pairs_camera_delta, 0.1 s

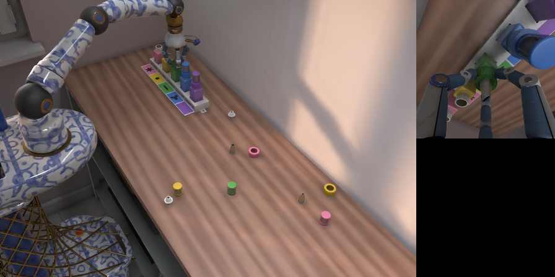R -132 -317 1790, -2 72 69, -74 46 -50, 36, tips 0 -26 146, 23 13 146, -22 13 147. Base. Camera 1110, 1 -73 -69

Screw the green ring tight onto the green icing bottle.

position x=+0 y=+1 z=+1 rotation rx=-0.1 ry=-0.2 rz=-0.1 grip=+5 thumb thumb_x=+0 thumb_y=-4 thumb_z=+0 index index_x=+2 index_y=+1 index_z=+0 middle middle_x=-3 middle_y=+1 middle_z=+0 | base forward=+0 left=+0 turn_left=+0.0
